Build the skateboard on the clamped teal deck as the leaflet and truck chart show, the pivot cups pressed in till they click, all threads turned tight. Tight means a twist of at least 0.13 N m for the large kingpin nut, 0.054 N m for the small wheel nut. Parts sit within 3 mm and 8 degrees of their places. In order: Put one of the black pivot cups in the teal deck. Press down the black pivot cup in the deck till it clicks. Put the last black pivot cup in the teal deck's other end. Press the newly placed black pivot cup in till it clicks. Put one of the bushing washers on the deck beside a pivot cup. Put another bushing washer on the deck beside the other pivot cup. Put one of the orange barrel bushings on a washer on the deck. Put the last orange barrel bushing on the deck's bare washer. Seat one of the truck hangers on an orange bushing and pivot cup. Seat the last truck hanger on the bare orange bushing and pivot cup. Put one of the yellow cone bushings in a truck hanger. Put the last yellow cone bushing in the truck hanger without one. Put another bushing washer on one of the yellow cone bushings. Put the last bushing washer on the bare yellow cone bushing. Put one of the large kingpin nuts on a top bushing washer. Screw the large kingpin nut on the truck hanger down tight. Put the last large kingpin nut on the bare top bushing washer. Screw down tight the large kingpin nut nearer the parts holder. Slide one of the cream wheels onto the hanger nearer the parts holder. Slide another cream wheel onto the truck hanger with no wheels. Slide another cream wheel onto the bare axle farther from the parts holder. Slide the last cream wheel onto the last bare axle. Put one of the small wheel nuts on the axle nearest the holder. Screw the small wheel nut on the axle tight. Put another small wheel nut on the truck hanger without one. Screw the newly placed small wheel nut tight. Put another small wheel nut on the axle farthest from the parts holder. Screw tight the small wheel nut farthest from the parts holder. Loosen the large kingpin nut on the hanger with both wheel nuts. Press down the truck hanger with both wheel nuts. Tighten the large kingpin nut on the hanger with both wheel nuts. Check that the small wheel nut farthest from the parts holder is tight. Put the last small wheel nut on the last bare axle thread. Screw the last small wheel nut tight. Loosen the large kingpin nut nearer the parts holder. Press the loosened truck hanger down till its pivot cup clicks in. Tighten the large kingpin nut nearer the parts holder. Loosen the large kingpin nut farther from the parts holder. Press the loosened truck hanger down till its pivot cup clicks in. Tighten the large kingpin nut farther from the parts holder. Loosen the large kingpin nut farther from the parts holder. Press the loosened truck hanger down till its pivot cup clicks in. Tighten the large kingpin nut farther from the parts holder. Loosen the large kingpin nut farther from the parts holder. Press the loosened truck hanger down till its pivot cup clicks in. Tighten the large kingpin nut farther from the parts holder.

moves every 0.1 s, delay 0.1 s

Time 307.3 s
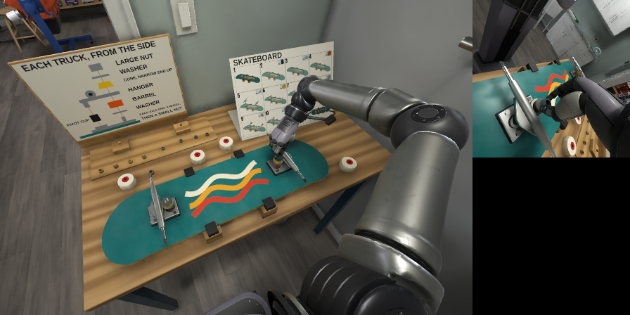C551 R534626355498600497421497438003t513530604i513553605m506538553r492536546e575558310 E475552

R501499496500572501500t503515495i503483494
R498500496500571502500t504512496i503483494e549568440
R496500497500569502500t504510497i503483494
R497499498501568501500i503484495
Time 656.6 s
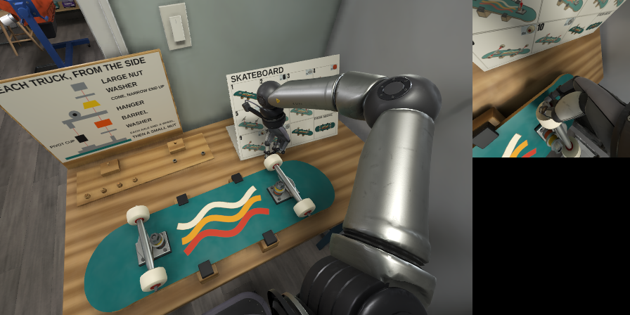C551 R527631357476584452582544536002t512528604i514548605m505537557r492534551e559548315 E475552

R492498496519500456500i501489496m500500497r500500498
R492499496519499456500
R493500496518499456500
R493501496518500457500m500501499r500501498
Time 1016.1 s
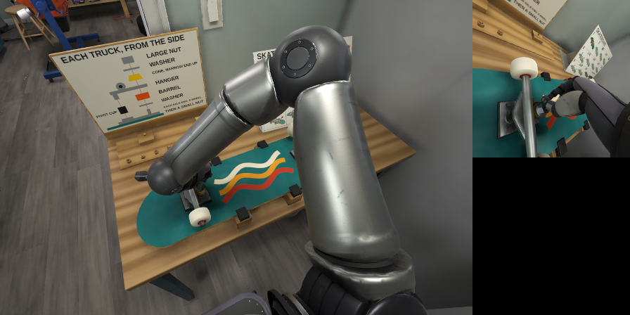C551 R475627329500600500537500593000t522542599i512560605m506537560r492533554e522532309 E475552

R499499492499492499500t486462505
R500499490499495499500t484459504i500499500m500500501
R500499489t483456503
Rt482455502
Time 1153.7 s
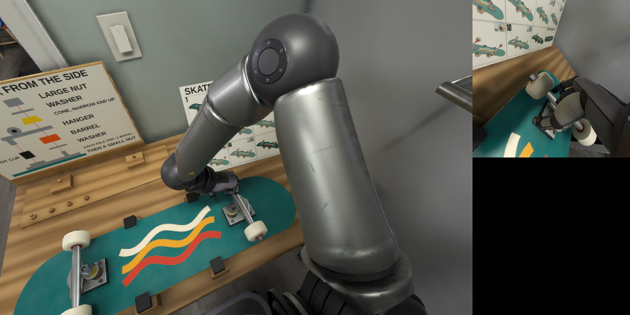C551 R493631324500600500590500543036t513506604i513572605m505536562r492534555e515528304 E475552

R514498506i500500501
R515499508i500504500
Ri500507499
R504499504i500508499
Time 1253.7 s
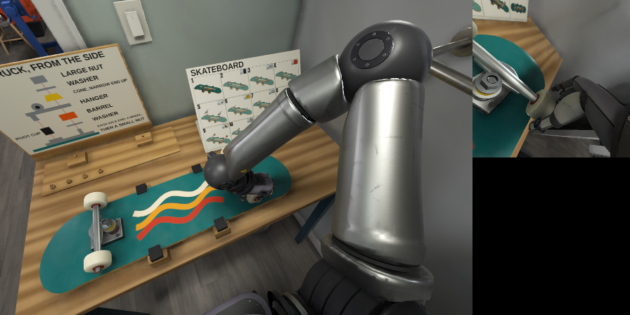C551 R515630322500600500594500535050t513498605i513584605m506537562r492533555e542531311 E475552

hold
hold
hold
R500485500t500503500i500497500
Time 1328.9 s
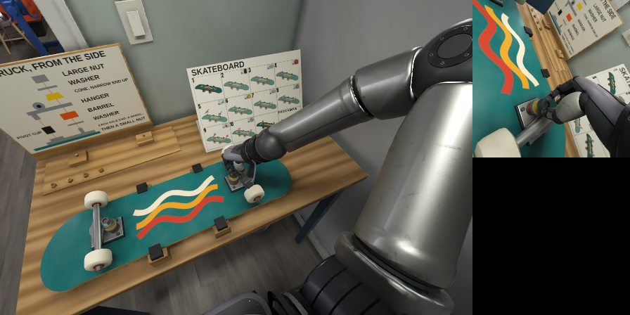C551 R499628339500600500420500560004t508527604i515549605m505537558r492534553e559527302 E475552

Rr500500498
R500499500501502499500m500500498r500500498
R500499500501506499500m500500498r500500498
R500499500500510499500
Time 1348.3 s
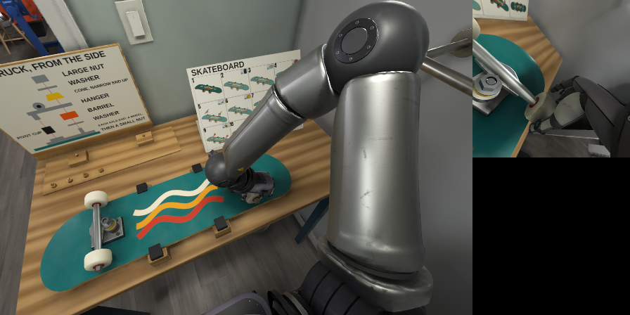C551 R515630323500600499594500535049t512498605i513580605m505537562r492534555e536526307 E475552

R497499498t501500500
Rt500499500
hold
hold
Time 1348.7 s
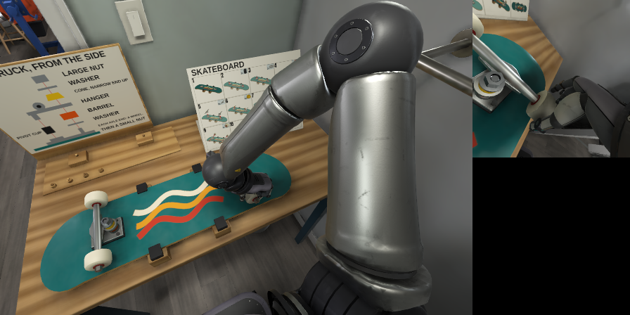C551 R515630323500600499594500535048t513499605i513580605m505537562r492534555e535526307 E475552

R502499501
R505499502
R507499503
R507500503
hold
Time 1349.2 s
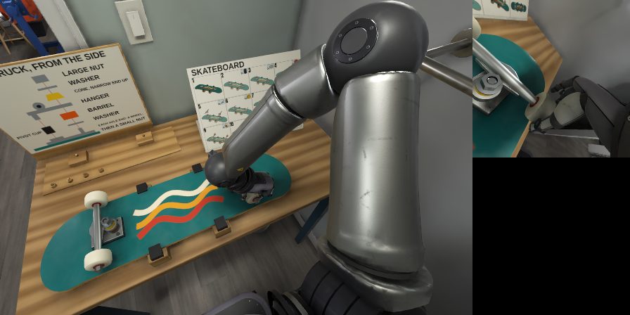C551 R516630323500600499594500535049t513498605i513580605m505537562r492534555e536526307 E475552

R502500500
R496499497
R491499495t501505500
R491500495t501505500
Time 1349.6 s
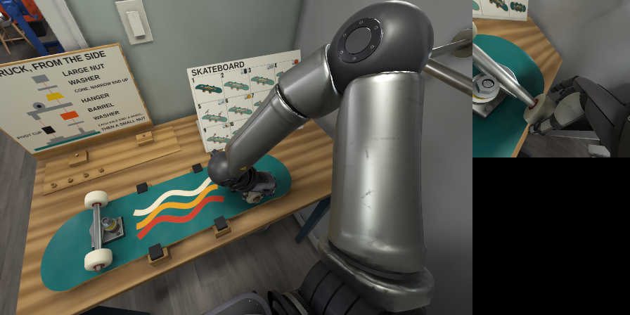C551 R517630324500600499594500535051t512495604i513580605m505537562r492534555e537526307 E475552

hold
Rt500499500
hold
R499499499
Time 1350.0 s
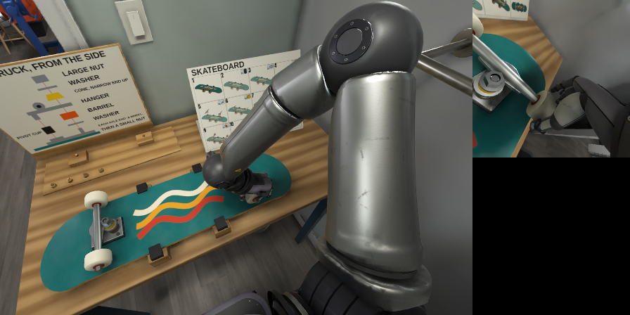C551 R515630323500600499594500535047t513499604i513580605m505537562r492534555e535526307 E475552

hold
hold
R502499501
R505499502
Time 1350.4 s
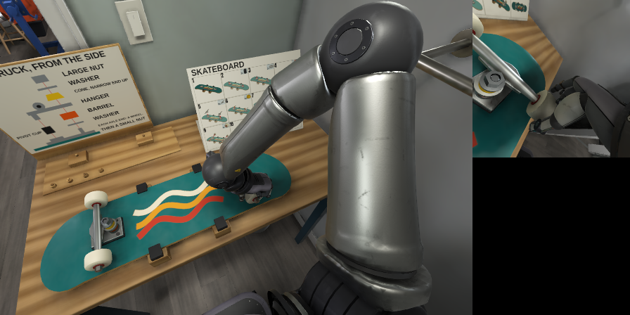C551 R514630323500600499594500535048t513498604i513580605m505537562r492534555e535526307 E475552

R507499503
R507499503
R505499502
hold
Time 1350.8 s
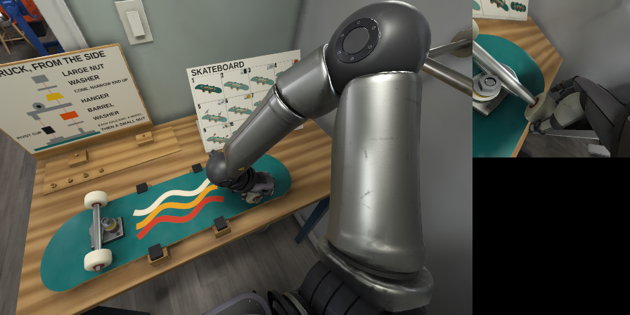C551 R516630324500600499594500535050t513496604i513580605m505537562r492534555e536526307 E475552

R497500498t500504501
R492500495t500505501
R490500495
Rt500504501
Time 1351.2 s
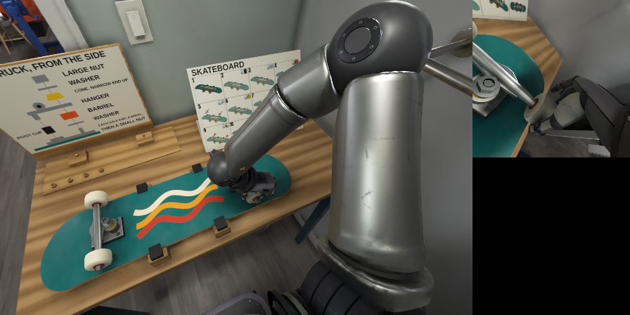C551 R516630323500600499594500535050t513496604i513580605m505537562r492534555e536526307 E475552

Rt500501500
Rt500499500
hold
hold
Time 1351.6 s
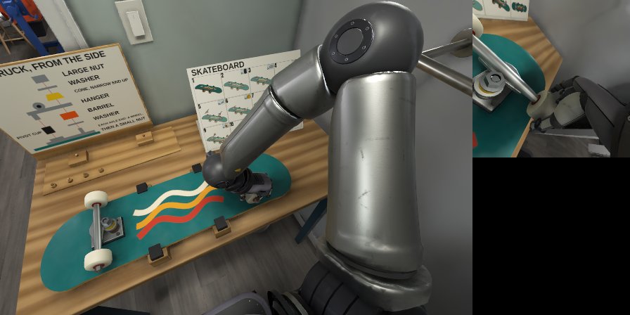C551 R514630323500600499594500535047t513499605i513580605m505537562r492534555e535526307 E475552

hold
hold
R503499501
R506499502
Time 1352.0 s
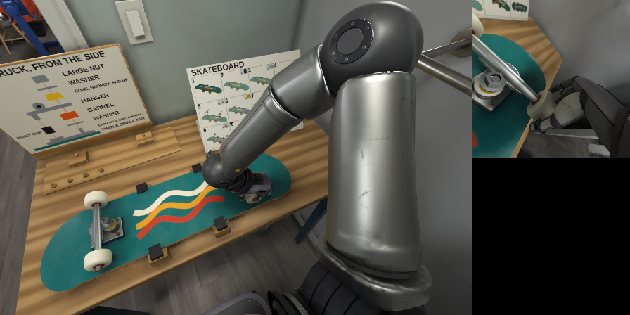C551 R514630323500600499594500535048t512498605i513580605m505537562r492534555e535526307 E475552

R508499503
R507500503
hold
R501500500
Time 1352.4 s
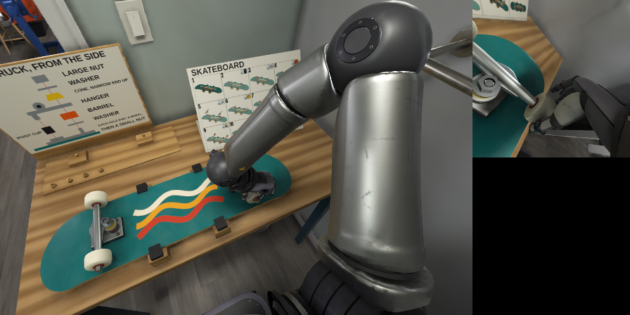C551 R517630324500600499594500535050t512496604i513580605m505537562r492534555e537526307 E475552

R496499497t501504501
R491499495t501505501
R491499495
R493500497t500503500
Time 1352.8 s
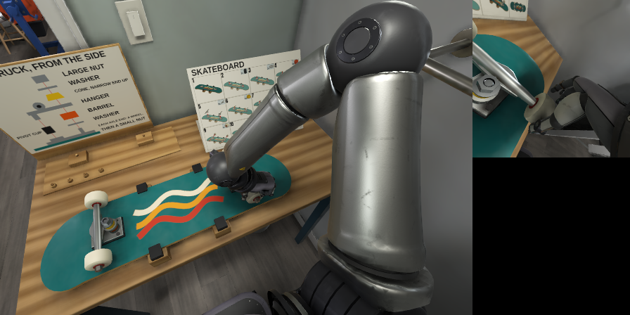C551 R516630323500600499594500535049t513497605i513580605m505537562r492534555e536526307 E475552

Rt500500499
Rt500499500
hold
hold
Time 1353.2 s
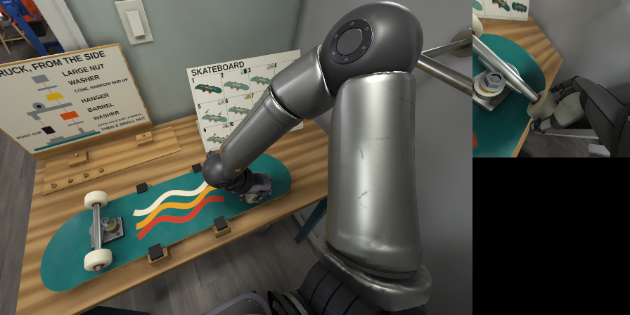C551 R514630323500600499594500535047t513499604i513580605m505537562r492534555e535526307 E475552

hold
hold
R503499501
R506499502
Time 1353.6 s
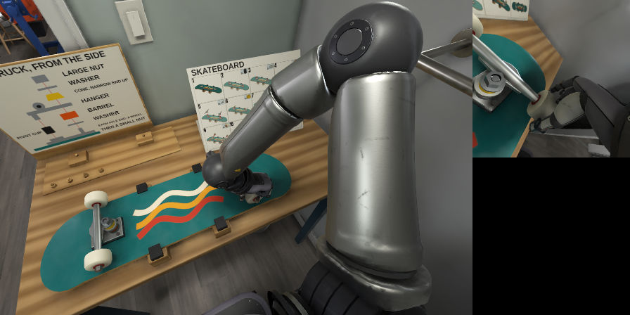C551 R514630323500600499594500535048t513498605i513580605m505537562r492534555e535526307 E475552

R508499503
R508499503
hold
R502499500t500502500
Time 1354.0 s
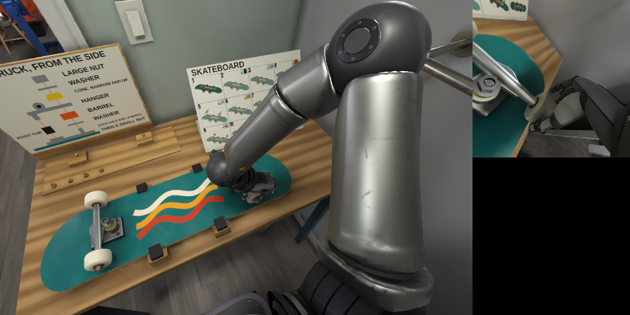C551 R517630324500600499594500535050t513496604i513580605m505537562r492534555e537526307 E475552

R495500497t500504500
R490500495t500505500
R490500495t500505501
hold
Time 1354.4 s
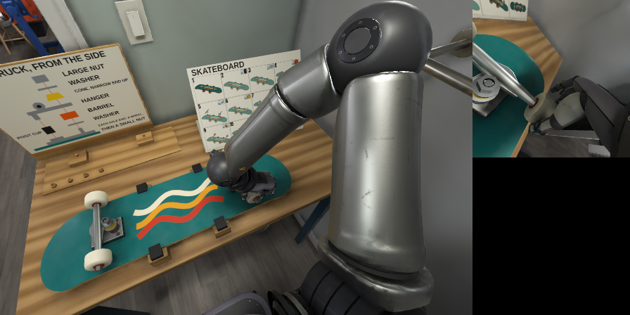C551 R516630323500600499594500535049t513497604i513580605m505537562r492534555e536526307 E475552

Rt500500501
Rt500499500
hold
hold
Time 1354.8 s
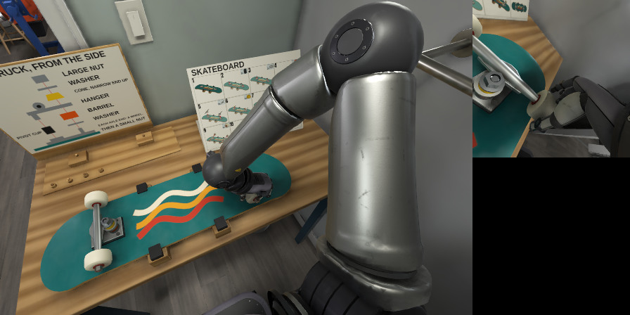C551 R515630323500600499594500535048t513499605i513580605m505537562r492534555e535526307 E475552

R498489499
R497477498
R498464498
R499459498
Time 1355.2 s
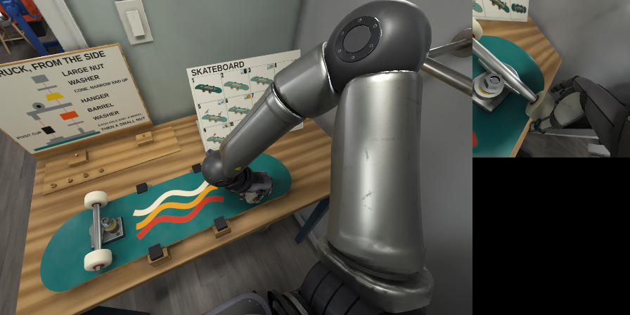C551 R514628323500600499594500535048t513498605i513580605m505537562r492534555e536525306 E475552

R500468498
R499482499
hold
hold
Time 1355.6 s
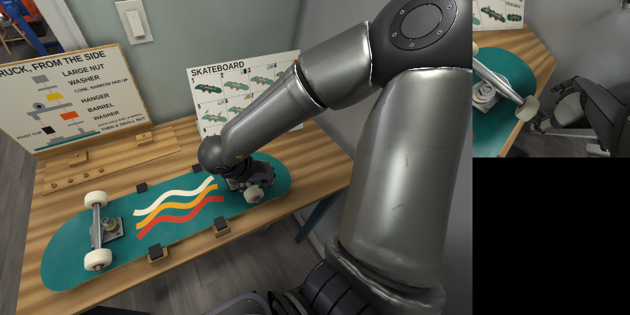C551 R514617322500600499594500535048t513498605i513580605m505537562r492534555e542520300 E475552

hold
hold
B505500500
B517500500
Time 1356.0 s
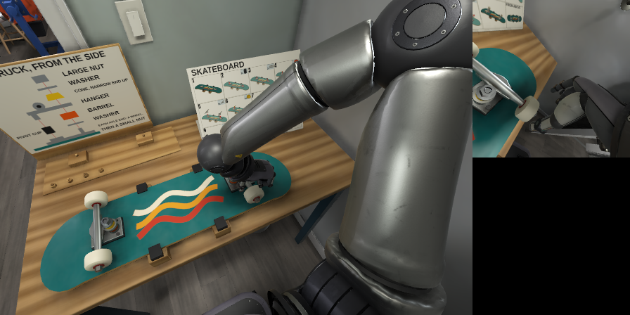C551 R514616322500600499594500535048t513498605i513580605m505537562r492534555e542520300 E475552

B533500500
B544501500
B547501500
B541501500
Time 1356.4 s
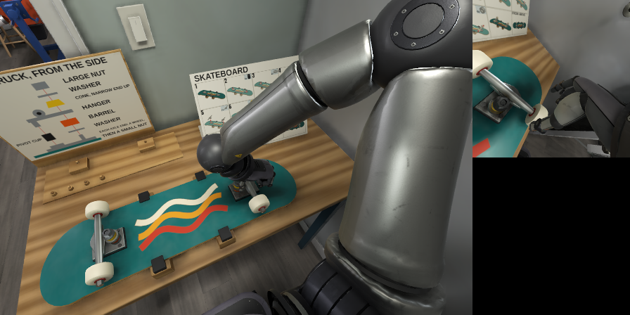C551 R514616323500600499594500535048t513498605i513580605m505537562r492534555e541520301 E475552

B527500500
hold
hold
hold
